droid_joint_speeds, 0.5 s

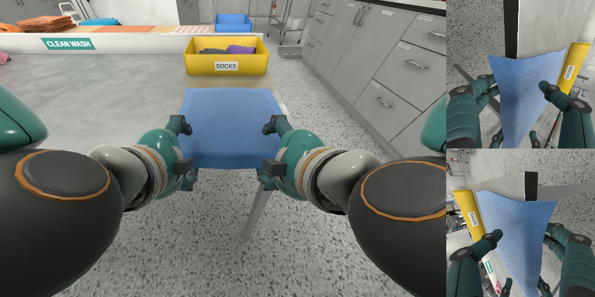R joints 86 33 -123 127 5 -89 -41, 392 -87 804, 77 10 -63, -63 0 -78, 59, tips 0 -39 145, 12 38 146, -12 38 147. L joints 80 34 -114 126 5 -89 -49, 391 71 803, 76 -10 -64, 65 0 76, 60, tips 0 39 146, 12 -38 146, -12 -38 146. Torso joints 483. Base. Head 0 48. Camera 187 0 1037, 67 0 -74, 0 -100 0

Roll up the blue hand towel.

[0.01, 0.01, 0.01, 0.06, 0.01, -0.05, 0.00, 0.66, 0.000, 0.014, 0.000, 0.000, -0.013, 0.000, 0.000, -0.013, 0.000, 0.00, 0.00, 0.01, 0.06, 0.01, -0.05, 0.00, 0.66, 0.000, -0.014, 0.000, 0.000, 0.013, 0.000, 0.000, 0.013, 0.000, 0.000, 0.000, 0.000, 0.000, 0.00, 0.00]
